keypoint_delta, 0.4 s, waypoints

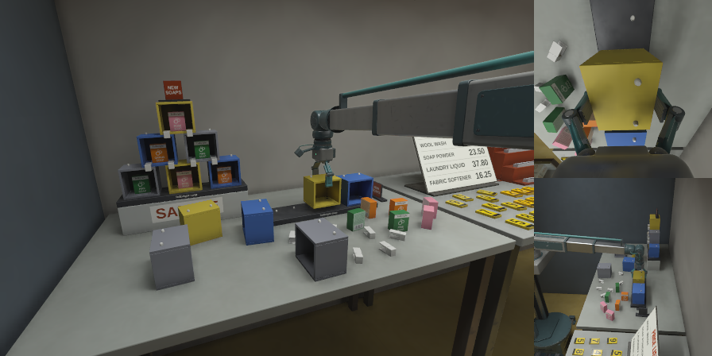R 195 281 910, 0 100 -1, -30 1 95, 85. Base. Camera 400, -1 27 96, 100 4 0

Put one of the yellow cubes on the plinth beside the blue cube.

R501503500496501508502499497 B500500500
